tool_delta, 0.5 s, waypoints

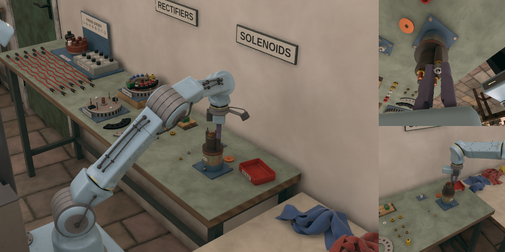R 94 916 1606, 0 100 0, -6 0 -100, 11. Camera 1080, 0 48 88, 100 1 0

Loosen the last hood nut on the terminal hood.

R494504500500500568511
